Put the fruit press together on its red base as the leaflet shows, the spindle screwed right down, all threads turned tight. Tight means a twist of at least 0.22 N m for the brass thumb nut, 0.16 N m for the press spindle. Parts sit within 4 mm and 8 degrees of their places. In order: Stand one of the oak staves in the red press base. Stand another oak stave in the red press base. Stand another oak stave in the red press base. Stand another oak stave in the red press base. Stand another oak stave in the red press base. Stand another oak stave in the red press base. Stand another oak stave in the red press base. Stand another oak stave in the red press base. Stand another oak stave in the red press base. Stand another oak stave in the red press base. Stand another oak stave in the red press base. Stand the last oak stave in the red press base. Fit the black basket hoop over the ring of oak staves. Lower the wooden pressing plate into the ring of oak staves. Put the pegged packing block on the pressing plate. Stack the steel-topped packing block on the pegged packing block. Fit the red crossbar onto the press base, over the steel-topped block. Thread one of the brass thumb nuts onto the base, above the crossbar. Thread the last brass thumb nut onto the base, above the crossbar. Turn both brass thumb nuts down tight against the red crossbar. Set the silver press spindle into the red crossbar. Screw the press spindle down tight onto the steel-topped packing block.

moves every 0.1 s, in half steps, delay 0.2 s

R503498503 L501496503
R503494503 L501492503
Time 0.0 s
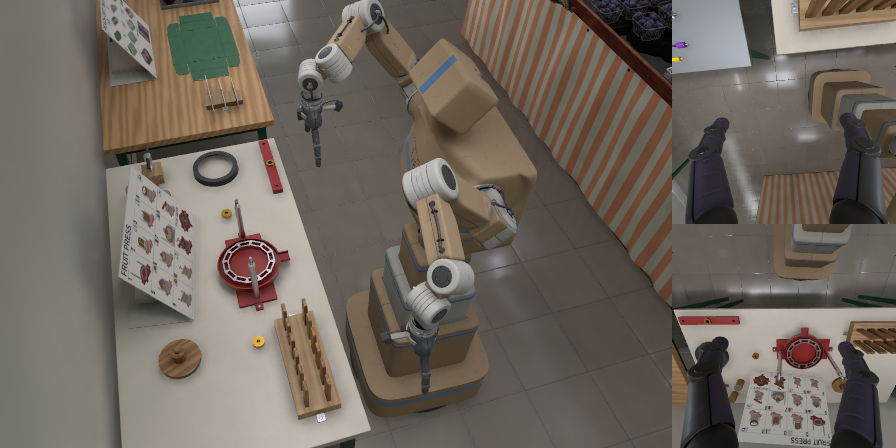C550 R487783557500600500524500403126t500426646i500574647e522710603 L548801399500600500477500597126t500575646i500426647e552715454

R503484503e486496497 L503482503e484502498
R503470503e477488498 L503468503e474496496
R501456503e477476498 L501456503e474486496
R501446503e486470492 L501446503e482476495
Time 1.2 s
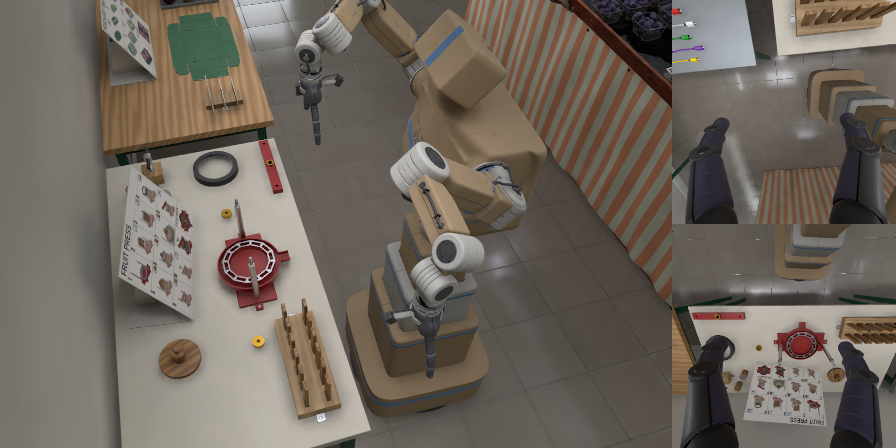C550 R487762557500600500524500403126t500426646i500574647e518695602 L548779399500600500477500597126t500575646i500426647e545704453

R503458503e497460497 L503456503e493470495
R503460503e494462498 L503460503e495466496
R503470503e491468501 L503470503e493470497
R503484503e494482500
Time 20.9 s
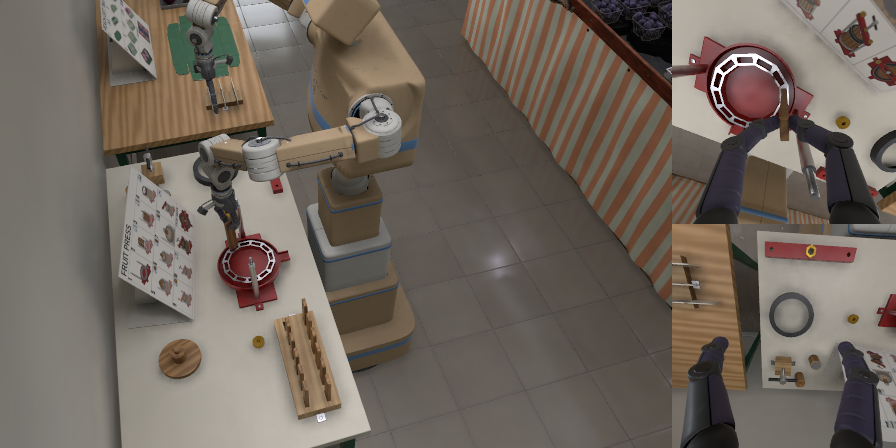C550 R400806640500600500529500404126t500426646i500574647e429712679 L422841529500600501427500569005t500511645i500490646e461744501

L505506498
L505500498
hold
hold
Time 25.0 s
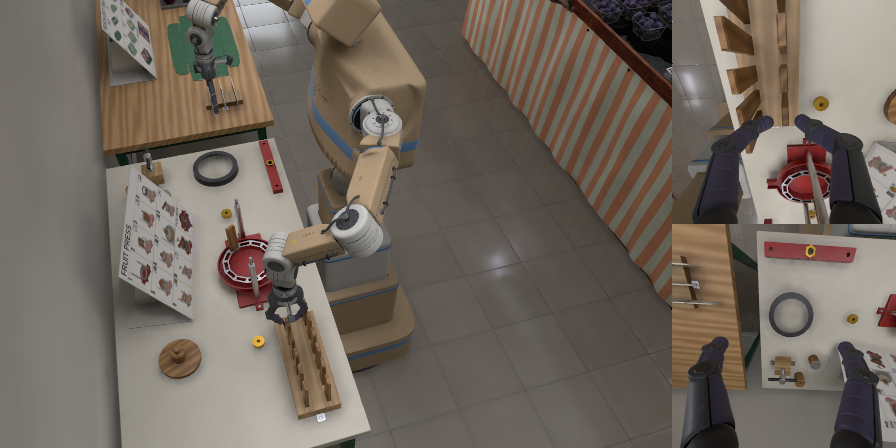C550 R400805639500600500529500404126t500426646i500574647e429712679 L471844450500600500404500472024t500521646i500480647e515742444

hold
hold
hold
L501520503
L503540503t500496500i500505500
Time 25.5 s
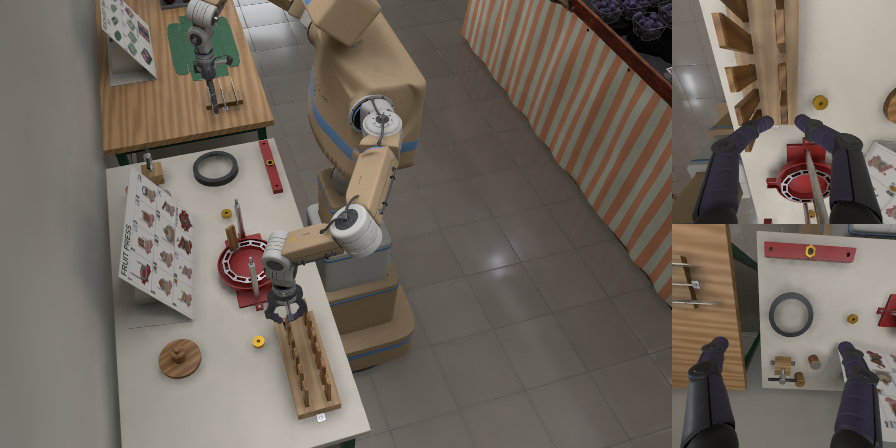C550 R400805639500600500529500404126t500426646i500574647e429712679 L471844450500600500404500472024t500521646i500480647e515742444

L503540503
L502526501497498501500t500496500i500505500
L502512501t500496500i500505500
Lt500496500i500505500
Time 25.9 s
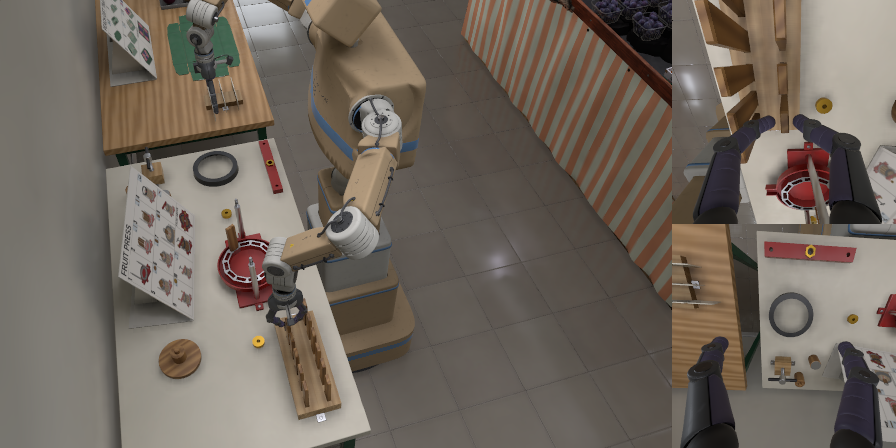C550 R400805639500600500529500404126t500426646i500574647e429712679 L471850450500600501404500472018t500518646i500483647e513745445

L501498503t500496500i500505500
L502498501t500496500i500505500
L502500501t500501500i500501499
L502498501t500496498i500508496
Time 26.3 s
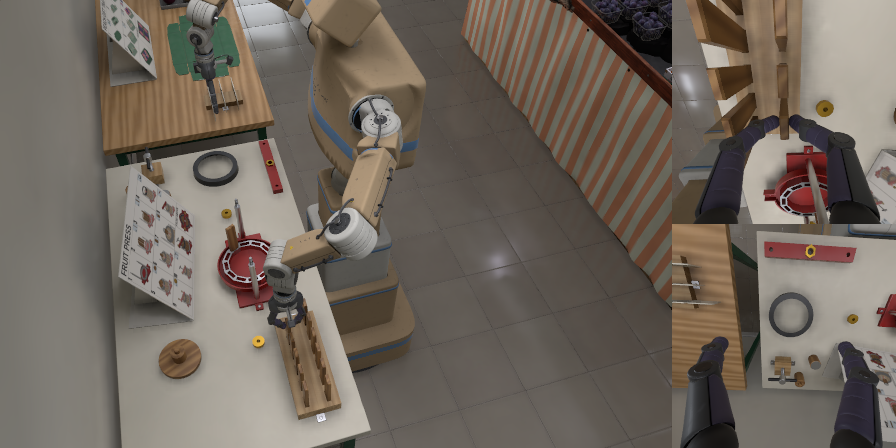C550 R400805639500600500529500404126t500426646i500574647e429712679 L471852450500600499404500471009t500514646i500488647e512746446

L501484503t500491496i500515493
L501464503t500487494i500518491
L504442501i500517492
L500430504
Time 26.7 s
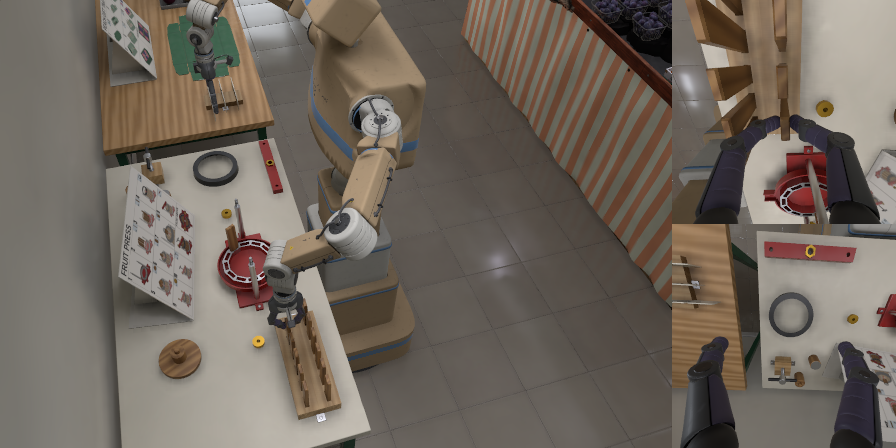C550 R400805639500600500529500404126t500426646i500574647e429712679 L471851450500600499404500471006t500513646i500490646e512746445

L482432513500504500500
L460446526501508498500
L433468541501512498500
L416488552501516498500
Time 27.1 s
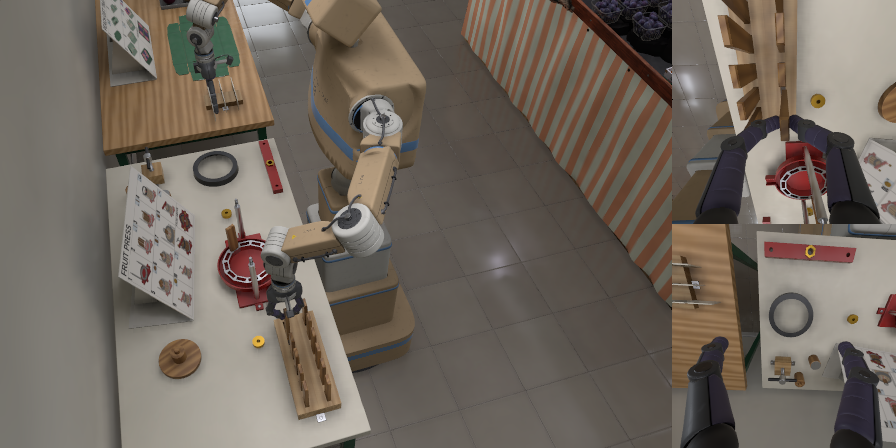C550 R400805639500600500529500404126t500426646i500574647e429712679 L470839451499600499404499472005t500512645i500491646e515740444

L406498556500518500500
L409498560500518500500e405500554
L415498562499516502500e407498559
L419498568499516502500
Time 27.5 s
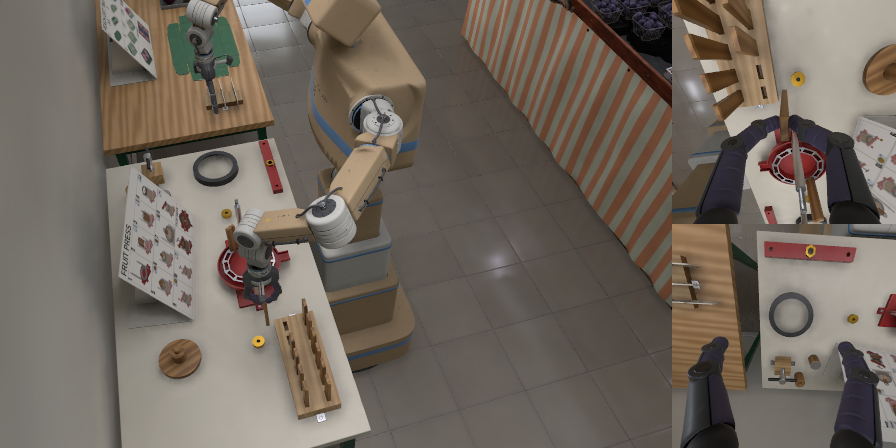C550 R400805639500600500529500404126t500426646i500574647e429712679 L455835459500600500402500481005t500512645i500491646e499740450

L426498577499518502500
L433498586500520500500
L446498591500518500500
L457498597499518502500
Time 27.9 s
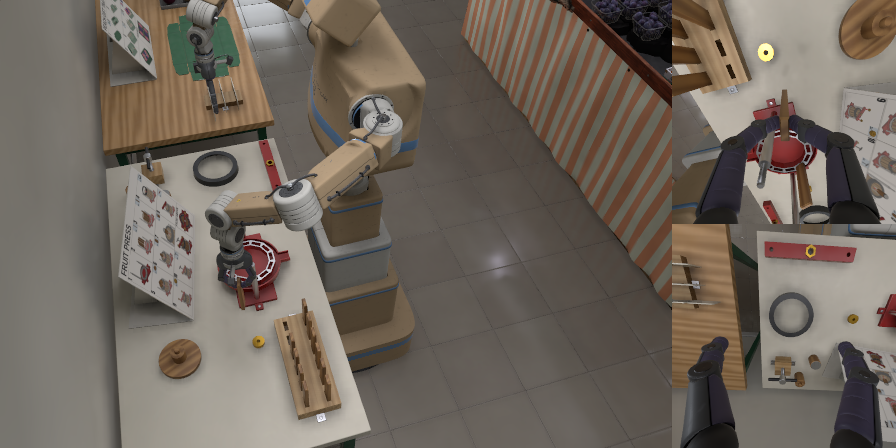C550 R400805639500600500529500404126t500426646i500574647e429712679 L435836474500600500400500495005t500512645i500491646e481740463

L466498601499518502500
L473498605501518503500
L478498607502516501500
L482500604500516500500
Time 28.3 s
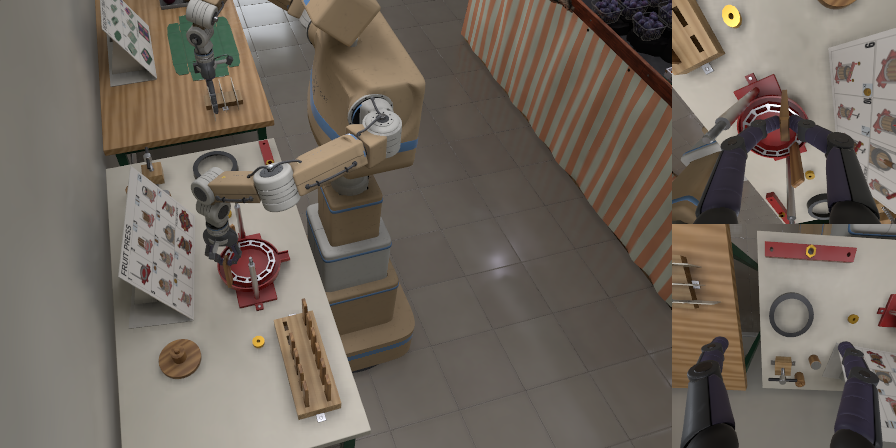C550 R400805640500600500529500404126t500426646i500574647e429712680 L424836494500600499400500508005t500512645i500491646e470741478

L485500595499514502500
L488504577499512502500
L494512545502508501500
L499522519
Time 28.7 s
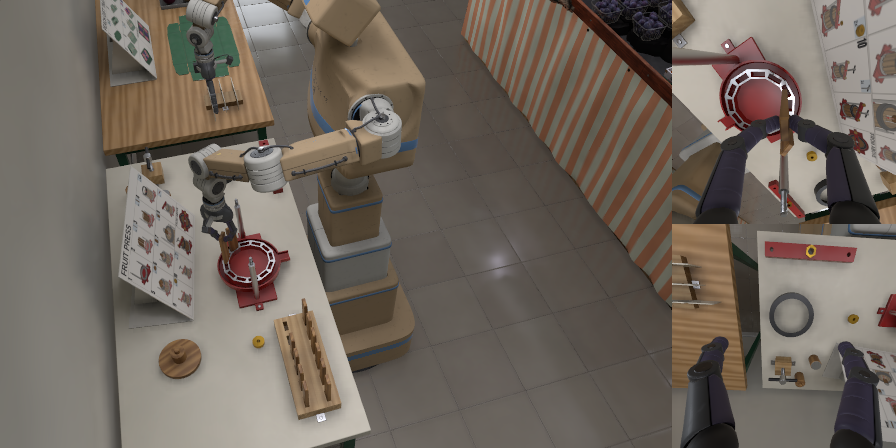C550 R400806640500600500529500404126t500426646i500574647e429712679 L419836516500600500402500520005t500512645i500491646e463743493

L504516501
hold
hold
hold
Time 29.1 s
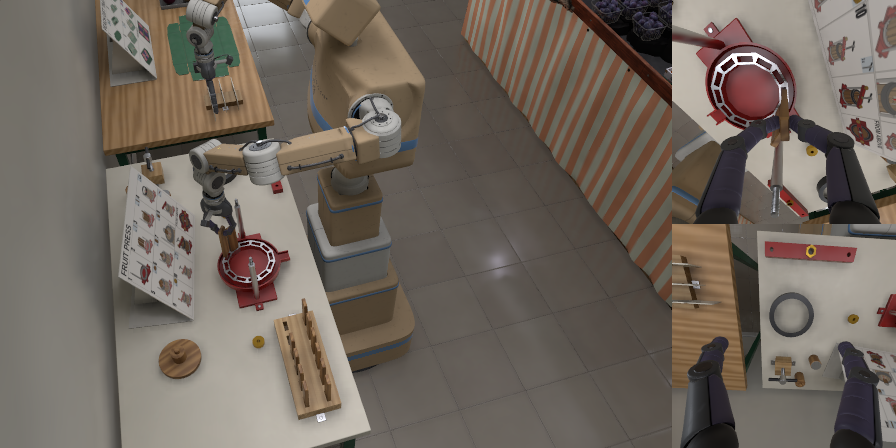C550 R400806640500600500529500404126t500426646i500574647e429712679 L418840522500600500403500523005t500512645i500491646e461745500

hold
hold
hold
L506496496
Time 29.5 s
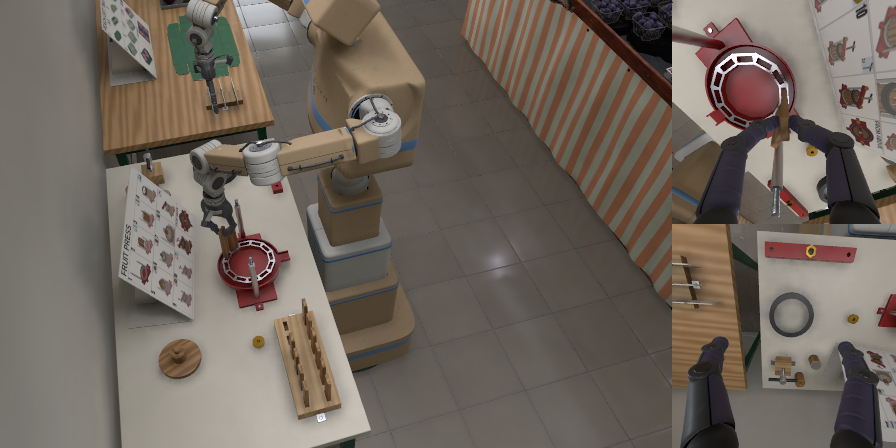C550 R400806640500600500529500404126t500426646i500574647e429712679 L418840522500600500403500523005t500512645i500491646e461745499

hold
L506498496
L505498498
hold
hold
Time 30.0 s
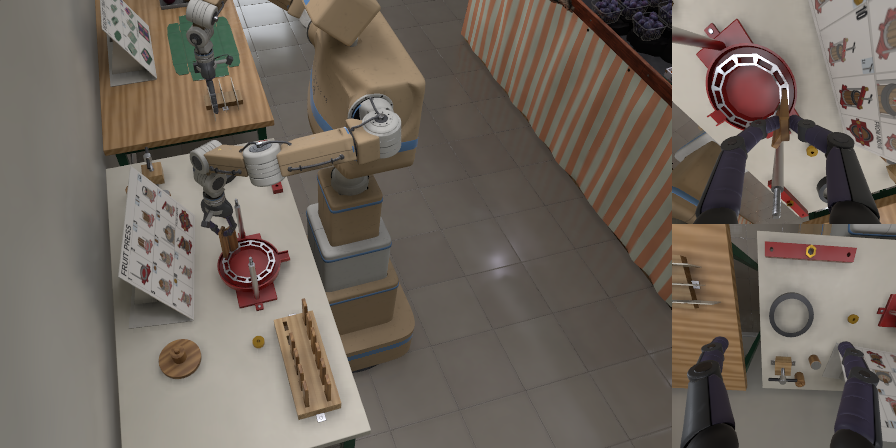C550 R400806640500600500529500404126t500426646i500574647e429712679 L418840521500600500403500523005t500512645i500491646e461745499

L504500500498500499500
L504502500499502497500
L504506500
L503510499500500500500
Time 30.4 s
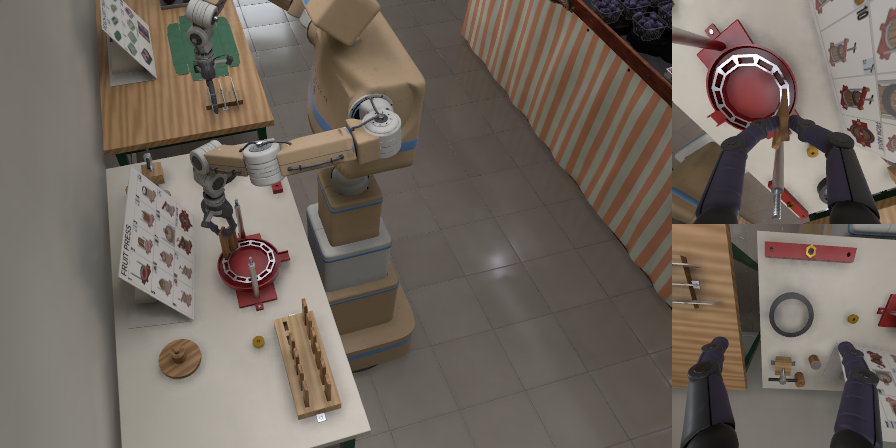C550 R400805640500600500529500404126t500426646i500574647e429712679 L418840521500600500403500523005t500512645i500491646e461746499

L503512497
L505510498
hold
hold
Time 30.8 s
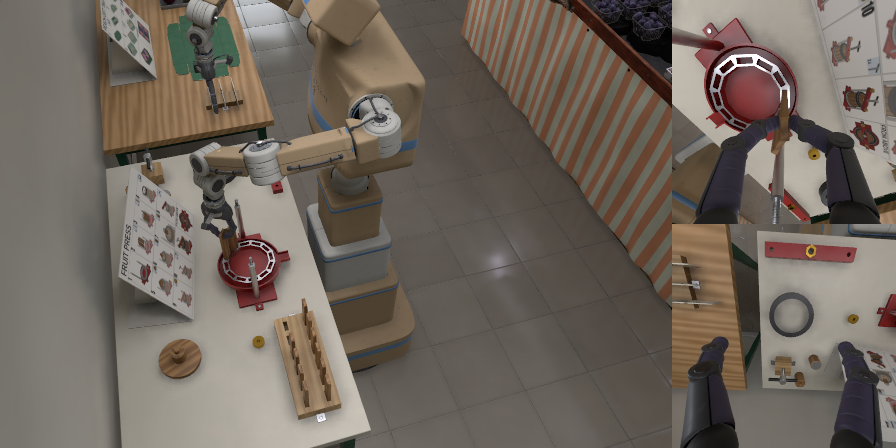C550 R400806640500600500529500404126t500426646i500574647e429712679 L418843521501600500403501523005t500512645i500491646e461747501

hold
L504506500
L504514500
L504514500
L505508498t500491496i500512495
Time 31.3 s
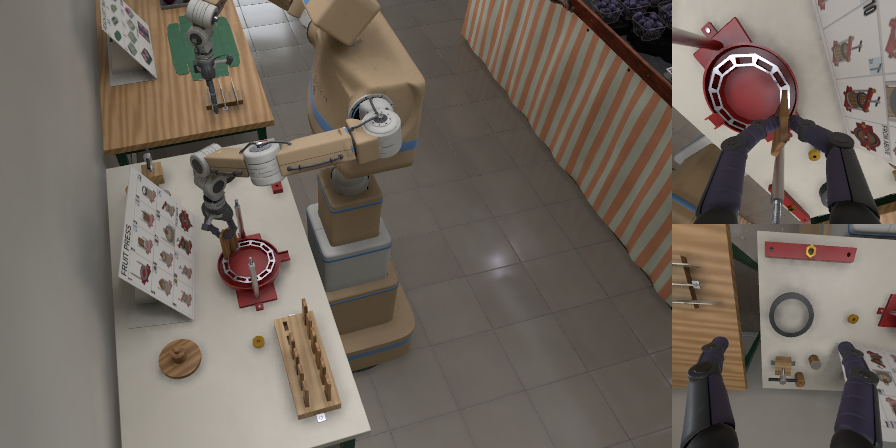C550 R400805640500600500529500404126t500426646i500574647e429712679 L418844521501600500403501523005t500512645i500491646e461748502

L505502498t500497499i500504499
L505496498t500501500i500499500
L504490500t500503500i500497500
L504486500t500505500i500495500
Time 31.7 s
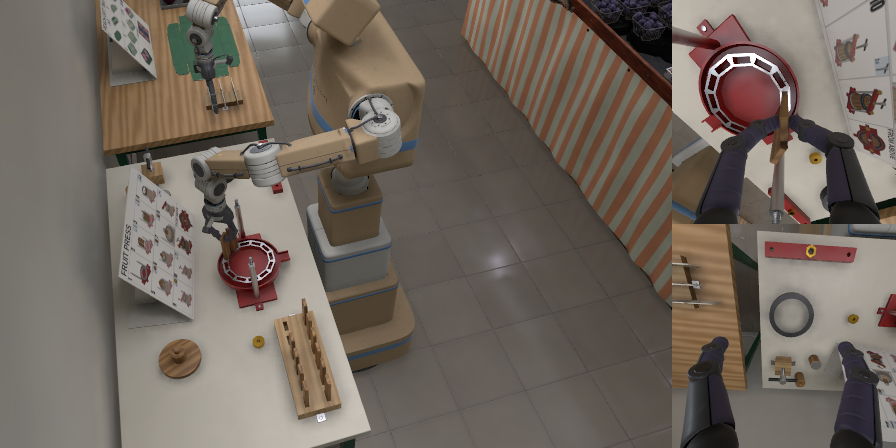C550 R400806640500600500529500404126t500426646i500574647e429712679 L418847521501600500403501523005t500512645i500490646e461750503

L503474497t500508500i500491500
L504460495t500505500i500493500
L507446481500498500500
L514444464500494500500
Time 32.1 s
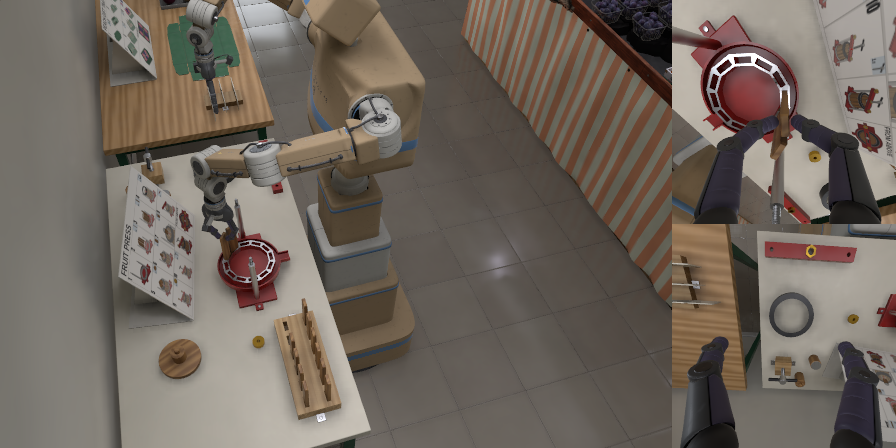C550 R400806640500600500529500404126t500426646i500574647e429712679 L418844521501600500403501523017t500518645i500485646e461748502

L519464434500490500500
L525490407500488500500
L526504392500486500500
L528508393500484500500
